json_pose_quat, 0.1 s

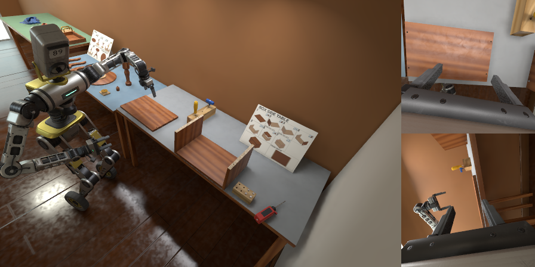R 289 3 790, 48 88 1, 1 1 -100, 60. L 381 389 988, 12 22 -97, 88 -47 0, 108. Base. Camera 1111 -727 1780, -21 72 -66, 93 35 9
{"right": {"position": [0.289, 0.003, 0.790], "rotation": [0.688, -0.683, 0.172, -0.176], "gripper": 0.060}, "left": {"position": [0.381, 0.389, 0.988], "rotation": [0.063, -0.851, -0.511, -0.106], "gripper": 0.108}, "base": [0.000, 0.000, 0.000]}

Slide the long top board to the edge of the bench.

{"right": {"position": [0.290, 0.003, 0.790], "rotation": [0.688, -0.683, 0.173, -0.175]}, "left": {"position": [0.381, 0.389, 0.987], "rotation": [0.064, -0.851, -0.510, -0.105]}, "base": [-0.034, -0.001, 0.032]}
